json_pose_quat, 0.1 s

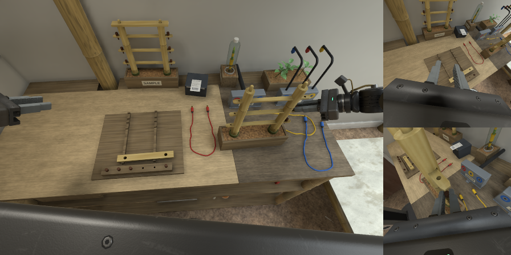R 598 -365 243, 27 76 -58, 94 -34 0, 12. L 424 454 396, 69 -38 -62, -48 -88 0, 31. Base. Head 5 57. Camera 120 6 796, 54 4 -84, 8 -100 0
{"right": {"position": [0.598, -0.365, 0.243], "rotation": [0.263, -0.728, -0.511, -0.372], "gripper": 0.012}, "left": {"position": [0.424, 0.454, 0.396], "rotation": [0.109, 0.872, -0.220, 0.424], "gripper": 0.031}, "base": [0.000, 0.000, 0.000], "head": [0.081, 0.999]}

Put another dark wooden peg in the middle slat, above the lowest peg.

{"right": {"rotation": [0.263, -0.729, -0.512, -0.371], "gripper": 0.000}}
